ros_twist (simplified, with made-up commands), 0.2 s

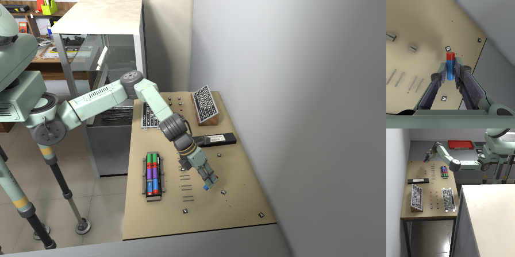R 808 -219 884, 51 -19 -84, 43 -79 43, 17. Base. Camera 648 -756 1554, 13 77 -62, 99 -12 6

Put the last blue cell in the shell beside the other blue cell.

twist: {linear: {x: -0.142, y: 0.023, z: 0.006}, angular: {x: 0.68, y: -0.19, z: -1.17}}
gripper: {position: 0.000}
cmd_vel: {linear: {x: 0.000, y: 0.000}, angular: {z: 0.00}}
